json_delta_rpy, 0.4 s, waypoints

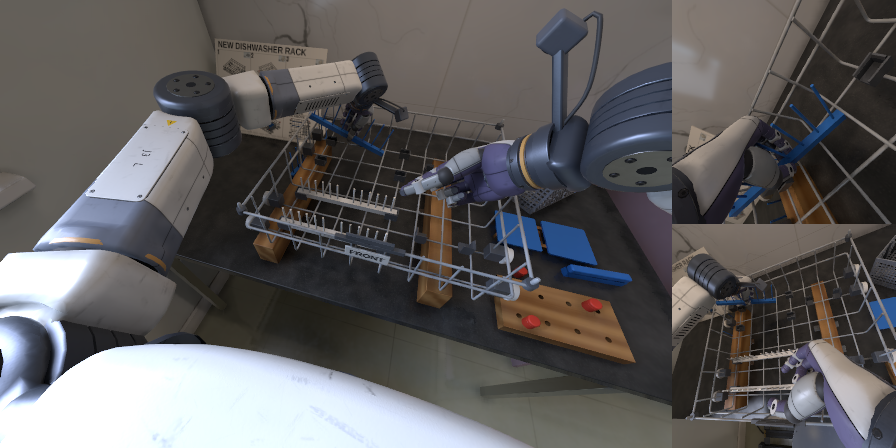R 417 -18 258, -15 81 -57, 84 -20 -50, 27, tips 16 18 125, 15 76 126, 7 43 74, -10 40 66, -21 39 60. L 751 156 126, 1 38 -92, -99 14 4, 9, tips 16 -34 125, 22 -58 126, 4 -57 126, -13 -54 122, -27 -53 109. Base. Camera 124 22 508, 59 17 -79, 28 -96 0

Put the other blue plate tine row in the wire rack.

{"right": {"position": {"x": -1.6, "y": -0.6, "z": 0.5}, "rotation": {"roll": 0.2, "pitch": 0.1, "yaw": 0.0}, "thumb": {"thumb_x": 0.1, "thumb_y": 0.2, "thumb_z": 0.0}, "index": {"index_x": 0.0, "index_y": 0.5, "index_z": 0.0}, "middle": {"middle_x": 0.0, "middle_y": 0.0, "middle_z": 0.1}, "ring": {"ring_x": 0.0, "ring_y": 1.0, "ring_z": -0.6}, "little": {"little_x": 0.3, "little_y": -0.1, "little_z": 0.1}}, "left": {"position": {"x": -2.1, "y": -1.0, "z": 6.6}, "rotation": {"roll": -0.9, "pitch": 0.4, "yaw": -0.5}, "grip": 0.00, "thumb": {"thumb_x": -1.2, "thumb_y": -19.7, "thumb_z": -7.0}, "index": {"index_x": -2.0, "index_y": 13.0, "index_z": -5.0}, "middle": {"middle_x": -0.4, "middle_y": 4.9, "middle_z": -2.2}, "ring": {"ring_x": 0.1, "ring_y": 2.6, "ring_z": -0.6}, "little": {"little_x": -0.7, "little_y": -0.1, "little_z": -0.1}}, "base": {"forward": 0.0, "left": -0.6, "turn_left": 0.0}}
